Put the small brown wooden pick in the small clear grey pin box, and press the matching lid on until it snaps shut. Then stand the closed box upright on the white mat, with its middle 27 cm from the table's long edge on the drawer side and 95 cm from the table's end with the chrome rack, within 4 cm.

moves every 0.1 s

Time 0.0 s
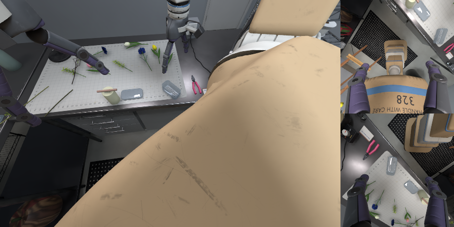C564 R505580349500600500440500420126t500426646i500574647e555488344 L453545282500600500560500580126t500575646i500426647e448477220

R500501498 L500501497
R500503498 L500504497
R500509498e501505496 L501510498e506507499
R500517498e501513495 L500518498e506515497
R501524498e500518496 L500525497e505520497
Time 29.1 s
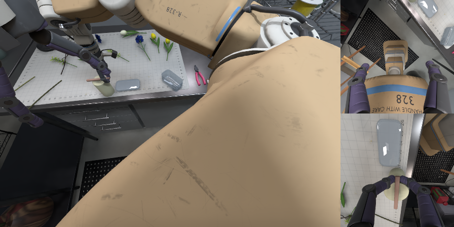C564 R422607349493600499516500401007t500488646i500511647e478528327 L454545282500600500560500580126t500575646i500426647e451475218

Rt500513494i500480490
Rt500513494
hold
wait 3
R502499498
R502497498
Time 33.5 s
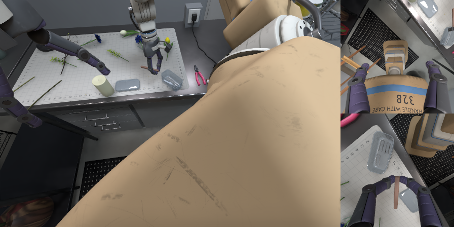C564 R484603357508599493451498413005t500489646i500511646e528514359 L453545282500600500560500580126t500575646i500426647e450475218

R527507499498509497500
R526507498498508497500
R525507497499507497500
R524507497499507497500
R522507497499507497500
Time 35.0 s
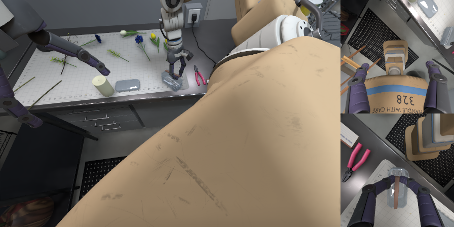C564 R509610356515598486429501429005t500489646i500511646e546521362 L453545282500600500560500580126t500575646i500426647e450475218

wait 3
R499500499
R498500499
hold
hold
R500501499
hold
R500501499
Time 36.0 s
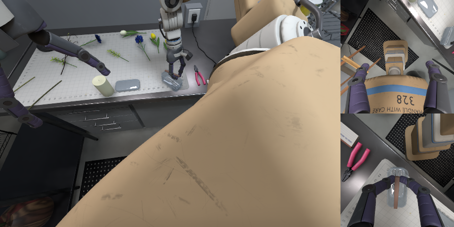C564 R509610356515598486429501429005t500489646i500511646e546521362 L453545282500600500560500580126t500575646i500426647e450475218

R500502499499500500500
R499504499
R499506499499500499500
R499506499499500499500
R500506499499500499500
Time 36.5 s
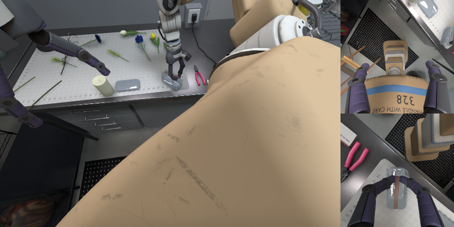C564 R508612356516597484429500429005t500489646i500511646e544522362 L453545282500600500560500580126t500575646i500426647e450475218

R500506499499500499500
R500506499499500498500
R499506499498500498500
R499506499e492496499
R499507499499500499500
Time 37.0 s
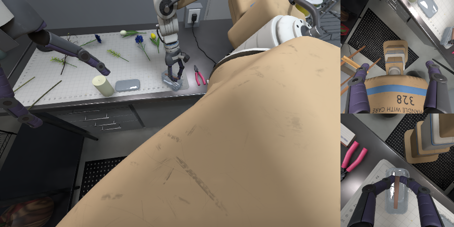C564 R508615356519596481429500429005t500489646i500511646e540523362 L453545282500600500560500580126t500575646i500426647e450475217

R500507499499500499500
R500506499499500499500
R500506499499500499500
R499507499498500499500
R499507499498500499500
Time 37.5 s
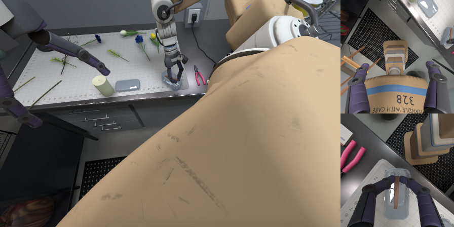C564 R508618356521595478429499429005t500489646i500511646e537524363 L453545282500600500560500580126t500575646i500426647e450475217

R500506499499500499500
R500504499500500499500
hold
hold
hold
R500502499
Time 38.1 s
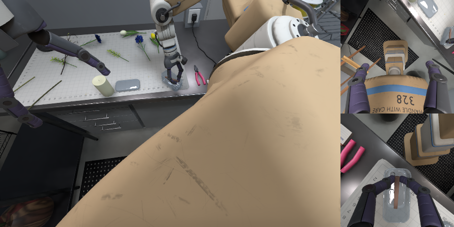C564 R508620357522595477429500429005t500489646i500511646e535525363 L453545282500600500560500580126t500575646i500426647e450475217

R500503500t500510496i500486494
Rt500503499i500495499
R500501499500500500500t500499500i500501500
Rt500497500i500503500
Rt500497499i500504499
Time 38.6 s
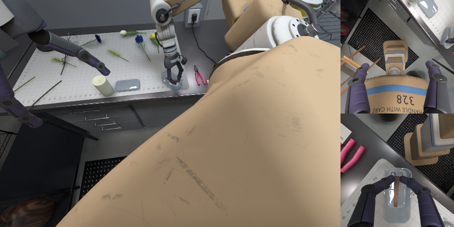C564 R508620357522595477429499429009t500486646i500512646e535526363 L453545282500600500560500580126t500575646i500426647e450475218

Ri500503500
Rt500498500
Ri500504501
Rt500498501
Ri500505501
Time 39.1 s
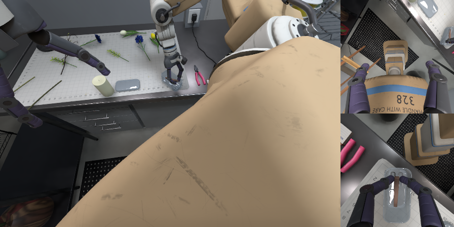C564 R508620357522595477429499429011t500486645i500513645e535525363 L453545282500600500560500580126t500575646i500426647e450475218

Rt500497501
Ri500506502
hold
Rt500497501i500506502
Ri500506502
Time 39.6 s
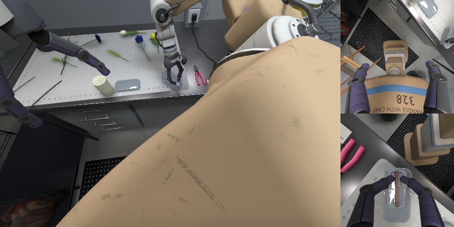C564 R508620357522595477429499429012t500485646i500514646e535525363 L453545282500600500560500580126t500575646i500426647e450475218

Ri500506502
Rt500496501i500507502
hold
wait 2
R501500498i500507501
R501498498
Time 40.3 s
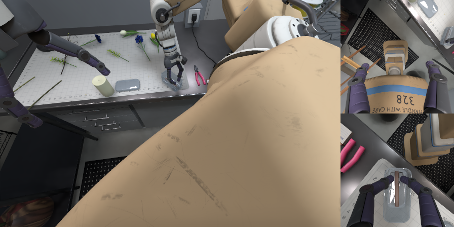C564 R508620357522595477429499429014t500485646i500515646e535525363 L453545282500600500560500580126t500575646i500426647e450475218

R500494498i500507501
R500490498
R501486498501499500500t500499500i500501500
R500484498502499502500t500506498i500491497
R499484498503498503500t500502500i500496500
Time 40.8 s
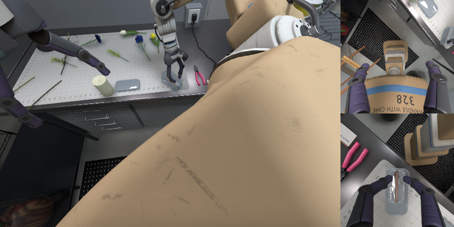C564 R508613357521595479430500429020t500482646i500519647e538522362 L453545282500600500560500580126t500575646i500426647e450475217

R498485498504498504500t500505498i500493498
R496486499504498504500t500499501i500502501
R495488500504498503500t500499500i500501500
R495491501504498503500
R496493500503498503500
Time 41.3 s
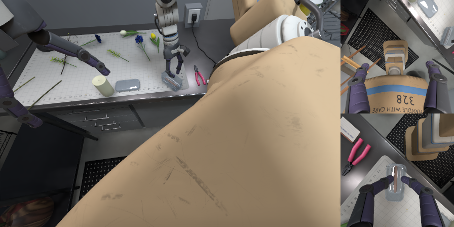C564 R505606357515598486433500426016t500484646i500516646e543519362 L453545282500600500560500580126t500575646i500426647e450475218

R497495500502499502500
R498498500502499501500
R499499499
hold
hold
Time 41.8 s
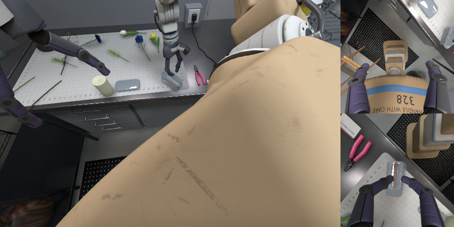C564 R504605358513599489434500425016t500484646i500516646e544518361 L453545282500600500560500580126t500575646i500426647e450475218

hold
R499501499t500487500i500512500
R497501499500499500500t500475500i500524500
R495501499500498500500t500465500i500535500
R493500499500497501500t500472500i500530500
R489500500501495501500
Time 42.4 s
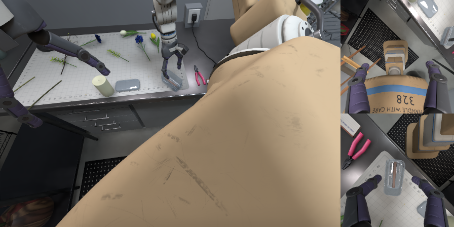C564 R502605358513599489436500423079t500451646i500546647e542518361 L453545282500600500560500580126t500575646i500426647e450475217

R486501500501494501500
R483502500501493502500
R481502500501492502500
R480502500501491502500e481492496
R477502499501491502500
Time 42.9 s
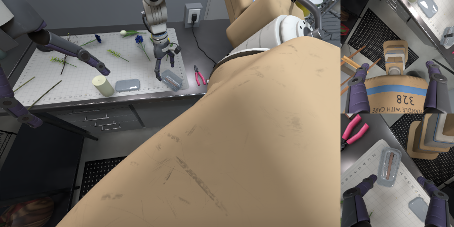C564 R493605359512599492447499415093t500445646i500555646e533516360 L453545282500600500560500580126t500575646i500426647e450475217

R475503499501490503500
R473504499501489503500
R472504499502489503500
R469504499502489503500
R468504499502488503500
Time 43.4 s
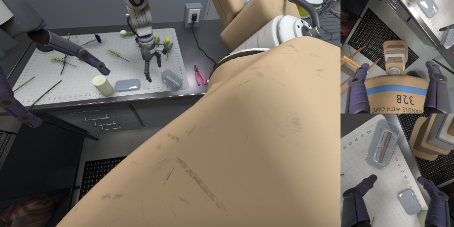C564 R478607359509600496465499406093t500445646i500555646e520516358 L453545282500600500560500580126t500575646i500426647e450475217

R468504500501488503500
R469505500501488503500
R471506500501488503500
R471508499501488503500
R471510498501489502500
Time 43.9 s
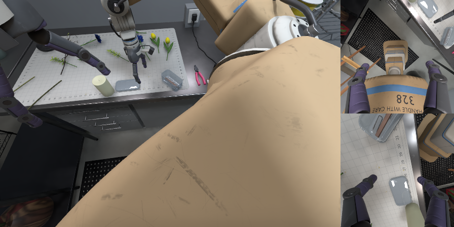C564 R461610360505600498487499401093t500445646i500555646e506518353 L453545282500600500560500580126t500575646i500426647e450475217

R471511498501490502500
R472510498501490502500
R475509498501491503500
R479509497500492503500e483511489
R482508498500493502500e484512489
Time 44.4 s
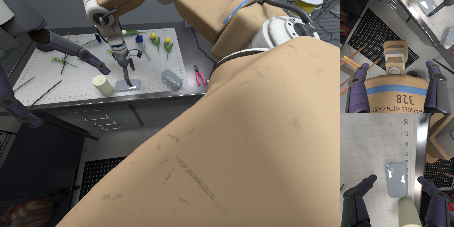C564 R447615359502600499505499400093t500445646i500555646e494524346 L454545282500600500560500580126t500575646i500426647e451475218

R484508498501494501500e483511487
R486506498501495501500
R489505498501496502500
R493504498501497501500
R496503499
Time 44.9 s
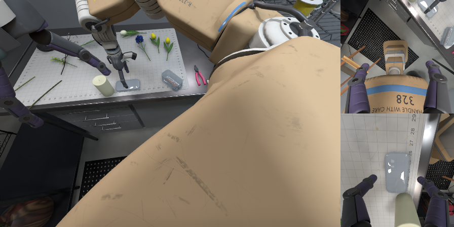C564 R440618359500600500514500401093t500445646i500555646e488529341 L454545282500600500560500580126t500575646i500426647e450475218

R499502498500499501500
hold
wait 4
R501500498
hold
hold
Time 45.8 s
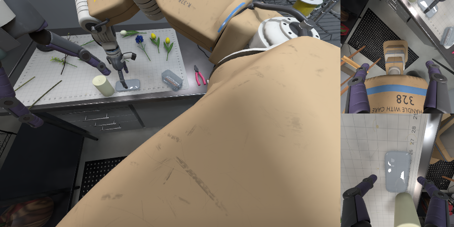C564 R439618359500600499514500401093t500445646i500555646e488530341 L454545282500600500560500580126t500575646i500426647e450475218

Rt500502500i500498500
R501501498t500507500i500492501
R501503498t500502500i500499500
R500505498t500506500i500492500
R499506498t500498500i500501500
R499506498
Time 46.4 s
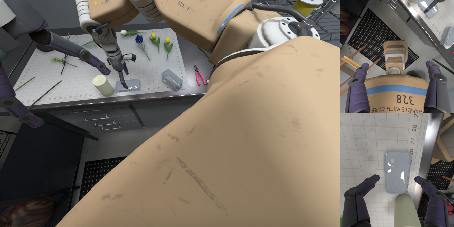C564 R439620359500600499515499401083t500450646i500549647e488531340 L454545282500600500560500580126t500575646i500426647e450475218

R499506498
R500506498i500502500
R500506499
R500506499
R499506498
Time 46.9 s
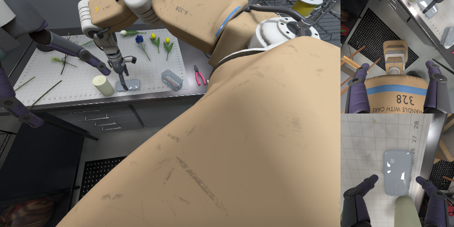C564 R438624359500600499514499401088t500448646i500552647e487533339 L454545282500600500560500580126t500575646i500426647e450475218

R499506498501500500500
R500506498
R501506498e497506497
R501506498e497507497
R501506499e498505497
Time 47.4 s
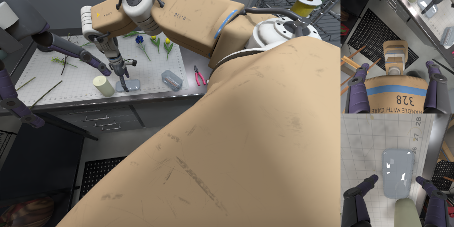C564 R438627359500600500515500401088t500448646i500552647e485538338 L454546282500600500560500580126t500575646i500426647e450475218

R501506498
R501506498
R501506498
R501506498
R501505498
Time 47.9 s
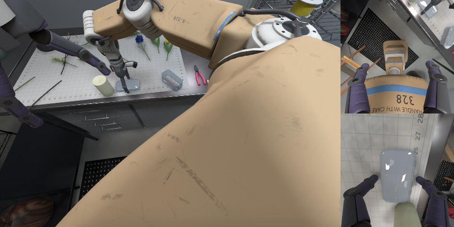C564 R438630359500600500514500401088t500448646i500552647e485540338 L454545282500600500560500580126t500575646i500426647e450475218

R501503499
R501500498
R501500498
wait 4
Rt500506500i500496500
hold
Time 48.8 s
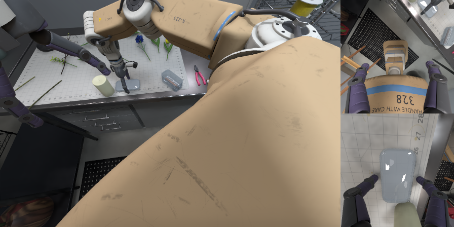C564 R438630359500600500514500401087t500448646i500552647e485540338 L454545282500600500560500580126t500575646i500426647e450475218

Ri500496500
Ri500495500
Ri500495500
Ri500495500
Rt500502500i500495500
